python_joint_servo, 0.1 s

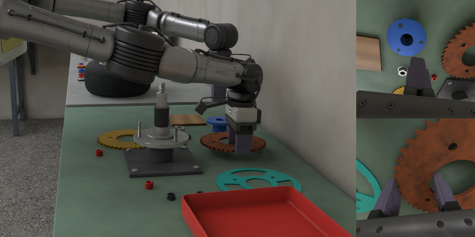R joints 76 13 -92 54 81 -78 36, 655 -105 36, 0 -2 -100, -11 99 -2, 53. L joints 80 20 -88 70 82 -84 57, 630 106 111, 0 -2 -100, 13 -99 2, 0. Torso joints 372. Base. Camera 419 -1238 418, 7 96 -27, 100 -6 3
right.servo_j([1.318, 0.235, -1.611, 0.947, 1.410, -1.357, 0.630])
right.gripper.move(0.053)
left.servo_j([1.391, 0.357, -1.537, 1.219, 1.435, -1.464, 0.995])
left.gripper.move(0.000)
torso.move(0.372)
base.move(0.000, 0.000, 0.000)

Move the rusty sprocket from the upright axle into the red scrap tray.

right.servo_j([1.338, 0.349, -1.581, 1.076, 1.415, -1.386, 0.785])
right.gripper.move(0.044)
left.servo_j([1.391, 0.356, -1.537, 1.218, 1.434, -1.463, 0.995])
